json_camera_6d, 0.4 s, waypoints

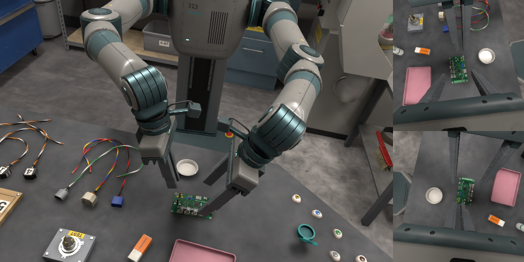R -56 117 750, 16 76 62, -14 64 -75, 11. L 25 151 737, -51 61 61, 14 -65 75, 79. Camera 648, 10 -75 -66
{"right": {"position": [-0.056, 0.117, 0.750], "rotation": [0.977, -0.032, -0.209, -0.140, 0.644, -0.752], "gripper": 0.011}, "left": {"position": [0.025, 0.151, 0.737], "rotation": [-0.851, -0.466, -0.241, 0.140, -0.645, 0.751], "gripper": 0.079}}

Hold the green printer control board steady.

{"right": {"position": [-0.048, 0.134, 0.760], "rotation": [0.976, -0.038, -0.215, -0.140, 0.647, -0.750], "gripper": 0.011}, "left": {"position": [0.010, 0.162, 0.749], "rotation": [-0.851, -0.466, -0.241, 0.140, -0.645, 0.751], "gripper": 0.079}}
